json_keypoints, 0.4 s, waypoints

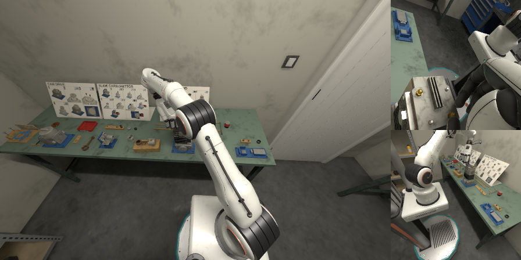R 553 311 1043, 1 1 -100, -69 -73 -1, 8, tips 24 46 154, 25 88 156, 9 61 105, -14 57 93, -30 55 84. Base. Head 3 49. Camera 19 162 1634, 65 3 -76, 5 -100 0
{"arm": {"points": [552.1, 309.2, 1163.4, 562.5, 320.6, 1043.6, 543.5, 300.5, 1043.3], "thumb": [24.4, 45.8, 154.5], "index": [25.0, 88.1, 156.2], "middle": [9.3, 61.3, 104.6], "ring": [-14.4, 56.9, 93.2], "little": [-30.5, 55.2, 84.2]}, "base": [0.0, 0.0, 0.000], "head": [0.053, 0.862]}

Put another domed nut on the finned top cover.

{"arm": {"points": [550.1, 303.4, 1177.7, 560.4, 314.6, 1057.9, 541.1, 294.4, 1057.6], "thumb": [24.5, 45.8, 154.5], "index": [24.9, 88.0, 156.1], "middle": [9.2, 61.5, 104.4], "ring": [-14.2, 56.9, 93.6], "little": [-30.1, 55.2, 84.3]}, "base": [-0.1, -0.2, 0.000]}
